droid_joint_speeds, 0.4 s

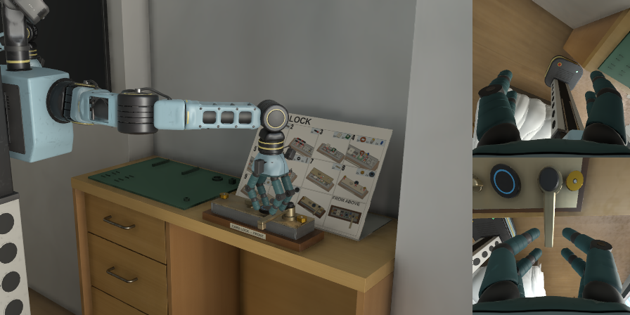R joints 77 112 -83 71 -84 87 -125, 207 -721 115, 0 1 -100, -11 -99 -1, 32, tips 19 -24 131, 19 24 131, -19 24 131, -19 -24 131. L joints 132 86 -99 134 -64 111 -15, 299 300 257, 0 0 -100, 39 -92 0, 112, tips 19 66 131, 19 -66 131, -19 -66 131, -19 66 131. Torso joints 653. Base. Camera -931 -1423 613, 79 55 -27, 58 -82 0

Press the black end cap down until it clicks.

[-0.01, 0.00, -0.15, 0.02, 0.05, -0.17, -0.02, 0.71, 0.000, 0.000, 0.000, 0.000, 0.000, 0.000, 0.000, 0.000, 0.000, 0.000, 0.000, 0.000, 0.00, 0.00, 0.00, 0.00, 0.00, 0.00, 0.00, 0.00, 0.000, 0.000, 0.000, 0.000, 0.000, 0.000, 0.000, 0.000, 0.000, 0.000, 0.000, 0.000, 0.000, 0.000, 0.000, 0.000]
